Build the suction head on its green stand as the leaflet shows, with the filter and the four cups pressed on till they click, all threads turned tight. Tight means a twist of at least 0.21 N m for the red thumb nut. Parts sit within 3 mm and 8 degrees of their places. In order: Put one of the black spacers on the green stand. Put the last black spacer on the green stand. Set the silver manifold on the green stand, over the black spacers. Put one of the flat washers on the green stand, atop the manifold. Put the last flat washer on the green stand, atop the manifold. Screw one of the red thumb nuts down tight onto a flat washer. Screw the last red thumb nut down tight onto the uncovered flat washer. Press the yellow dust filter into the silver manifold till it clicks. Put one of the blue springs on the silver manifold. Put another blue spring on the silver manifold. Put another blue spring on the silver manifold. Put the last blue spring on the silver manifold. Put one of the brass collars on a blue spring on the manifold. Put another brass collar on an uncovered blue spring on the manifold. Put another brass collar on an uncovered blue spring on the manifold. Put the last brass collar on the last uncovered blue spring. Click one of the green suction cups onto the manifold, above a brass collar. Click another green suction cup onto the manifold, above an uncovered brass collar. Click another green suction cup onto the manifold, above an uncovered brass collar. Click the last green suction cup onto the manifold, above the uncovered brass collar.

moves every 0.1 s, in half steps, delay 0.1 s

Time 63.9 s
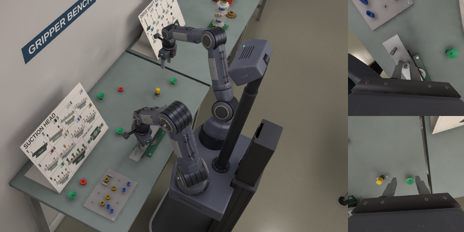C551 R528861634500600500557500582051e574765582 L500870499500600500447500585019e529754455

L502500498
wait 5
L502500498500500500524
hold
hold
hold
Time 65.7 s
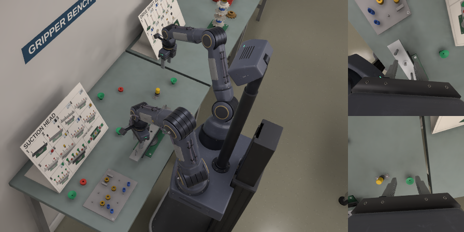C551 R528861634500600500557500582051e574765582 L495859497499600500447500585043e532752447

L420486447500498500500
L417506444500498500500
L415518442500498500500
L417526444
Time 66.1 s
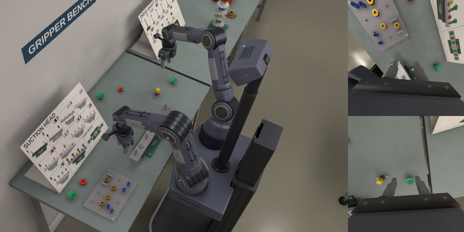C551 R527861634500600500557500582051e574765582 L475858484500600500446500584043e526754445

L419530445
L421534447500498502500
L421540447
L421544447500498500500
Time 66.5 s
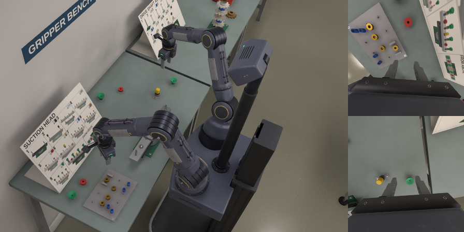C551 R527861634500600500557500582051e574765582 L457866472500600500445500583043e515759448

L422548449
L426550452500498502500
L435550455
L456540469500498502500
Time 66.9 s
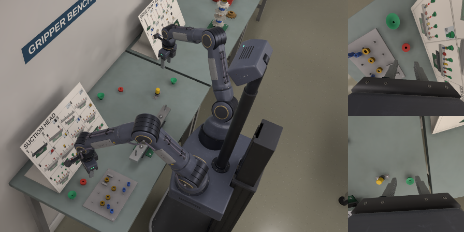C551 R527861634500600500557500582051e574765582 L441877461501600500444500583043e501769449

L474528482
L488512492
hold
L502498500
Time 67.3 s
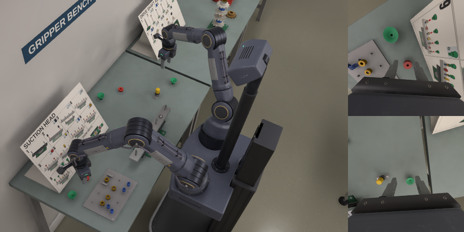C551 R527861634500600500557500582051e574765582 L437881459500600501443500582043e497773449

hold
hold
L511494516
L522488535
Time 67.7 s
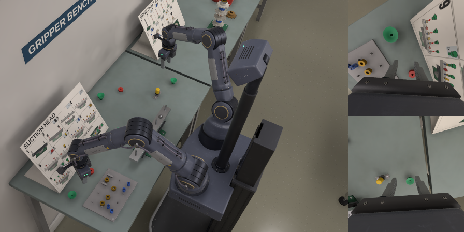C551 R527861634500600500557500582051e574765582 L437881459500600500443500582043e497772449

L529488550
L532494553
L523504541
L514510524
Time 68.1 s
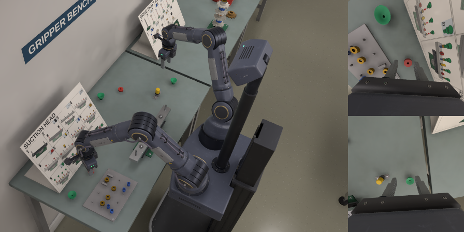C551 R528861634500600500557500582051e574765582 L443879470500600500443500582043e501770453

L508510511
hold
hold
L502498500
hold
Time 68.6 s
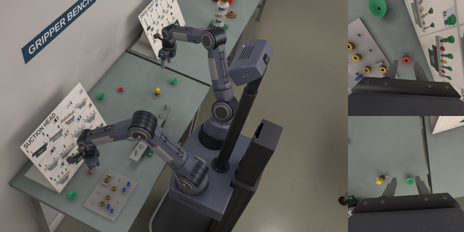C551 R527861634500600500557500582051e574765582 L444881472500600500443500582043e500770455

hold
L502514502
L505528503
L505536503
L502534500
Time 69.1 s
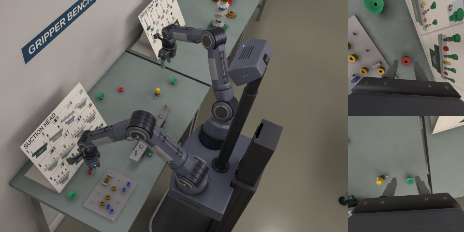C551 R527861634500600500557500582051e574765582 L445885473500600500443500582043e499771456

L502528498
L502518500500500500500
hold
hold
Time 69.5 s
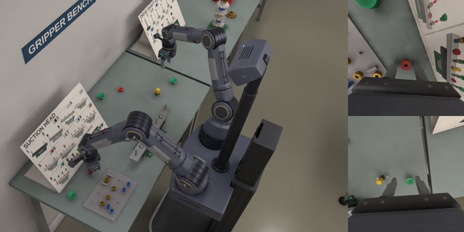C551 R527861634500600500557500582051e574765582 L445891473500600500443500582043e496775458

L500498498
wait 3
L502498500500500500460
L502498498500500500460
L502498498500500500460
hold
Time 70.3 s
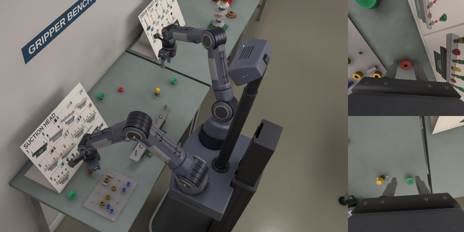C551 R527861634500600500557500582051e574765582 L445891473500600500443500582038e496775458

L502500500500500500469
hold
L502492500500496500500
L504478499500490500500
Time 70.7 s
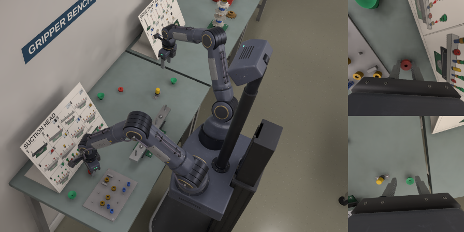C551 R527861634500600500557500582051e574765582 L445891473500600500443500582028e496775458

L513466504500482500500
L529460513500472500500
L546454520500466500500
L562448528500464500500
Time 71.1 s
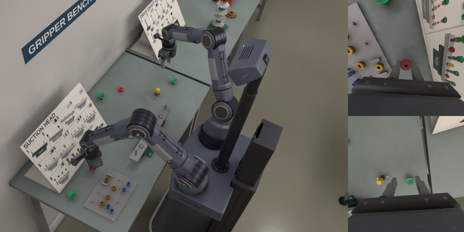C551 R527861634500600500557500582051e574765582 L447884475500600500432500574028e501770458

L575444533500464500500
L582444538500466500500
L586448540500466498500
L588450539500466498500
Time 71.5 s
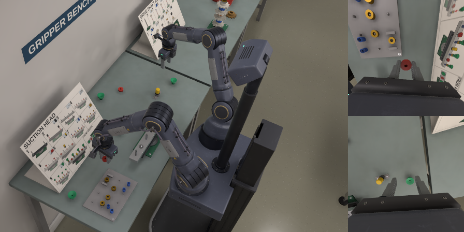C551 R528861634500600500557500582051e574765582 L463873482499600500415499553028e516760459

L590454539500468500500
L591458541500466500500
L589466541500464498500
L584474538500462498500
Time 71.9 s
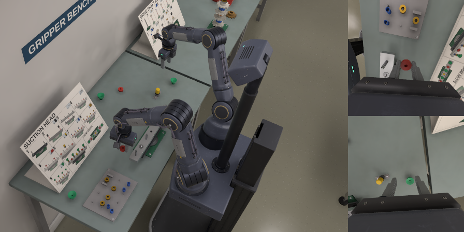C551 R528861634500600500557500582051e574765582 L485862492499600500403499526028e534752456

L573490532500462500500
L555506525500464500500
L537516516500468498500
L519520507500476500500
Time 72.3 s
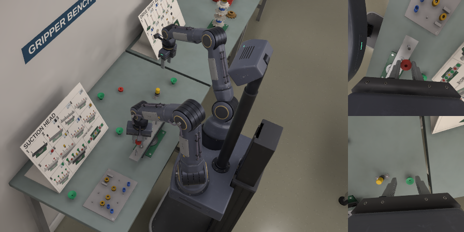C551 R528861634500600500557500582051e574765582 L499861499500600500400500498028e541751458

L508516501502486500500
L502506498502494500500
hold
L502500498
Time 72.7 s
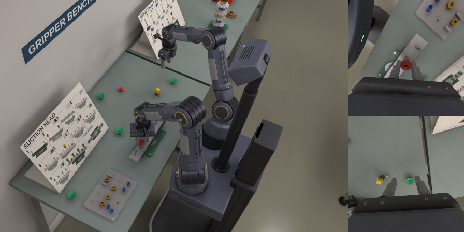C551 R527861634500600500557500582051e574765582 L501864500500600500401500488028e541751459

hold
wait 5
L502500498
L502506498
L502510498
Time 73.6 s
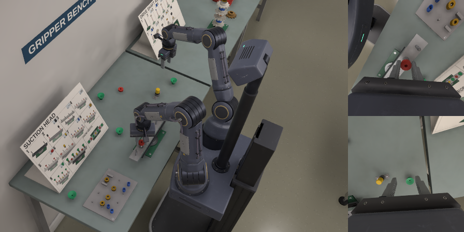C551 R528861634500600500557500582051e574765582 L501864500500600500401500489028e541751460

L502510498
L502510498
L502510498
L502510498
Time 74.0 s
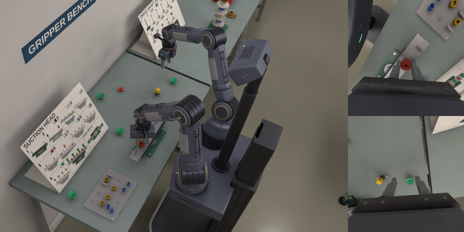C551 R528861634500600500557500582051e574765582 L501867500500600500401500489028e540752462

L502510498
L502508498
L502498498
hold
hold
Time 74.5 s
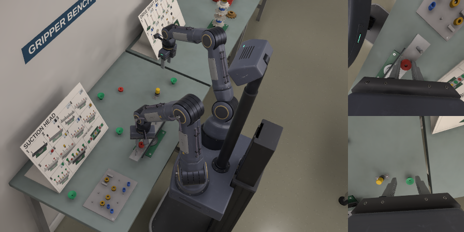C551 R528861634500600500557500582051e574765582 L501868500500600500401500489028e540752463

hold
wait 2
L502498498500544500500
L502498498500588500500
L502498498500602500500
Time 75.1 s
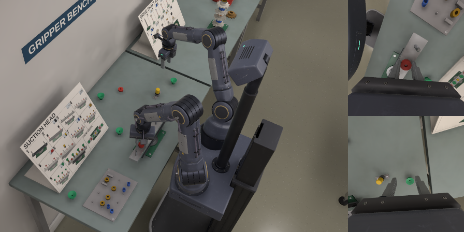C551 R528861634500600500557500582051e574765582 L501868500500600500401500512028e539752462

L502498498500602500500
L502498498500604500500
L502498498500606500500
L502498500500604500500
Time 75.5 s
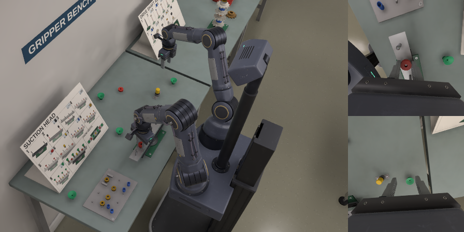C551 R527861634500600500557500582051e574765582 L501868500500600500439500579028e534752457

L502498500500604500500
L502498500500606500500
L502498498500604500500
L502498498500604500500
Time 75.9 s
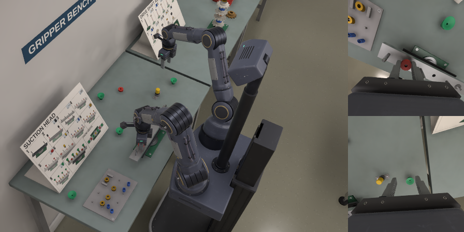C551 R527861634500600500557500582051e574765582 L501868500500600500523500597028e528754452

L502498498500606500500
L502498500500606500500
L502498500500602500500
L502498500500602500500
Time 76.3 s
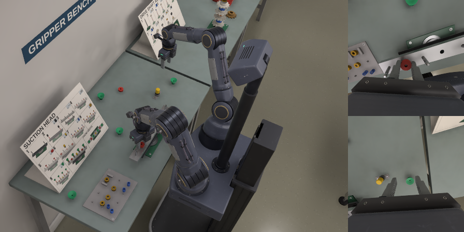C551 R527861634500600500557500582051e574765582 L501868500500600500585500552028e525755449

L502498500500606500500
L502498500500604500500
L502498500500606500500
L502498500500604500500
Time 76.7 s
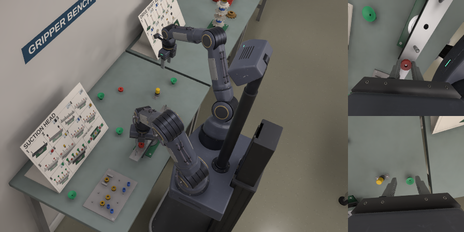C551 R527861634500600500557500582051e574765582 L501868500500600500597500474028e521756446

L502498500500604500500
L502498500500604500500
L502498500500604500500
L502498500500604500500
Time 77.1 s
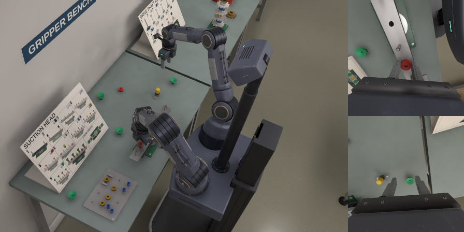C551 R527861634500600500557500582051e574765582 L501868500500600500558500418028e519758444

L502498500500604500500
L502498498500602500500
L502496498500604500500
L502496500500606500500
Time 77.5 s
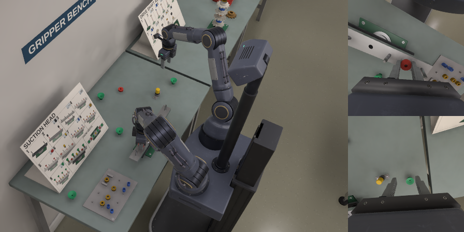C551 R527861634500600500557500582051e574765582 L501868500500600500471500404028e515760440

L502496500500596500500
L502496500500560500500
L502496500500520500500
hold
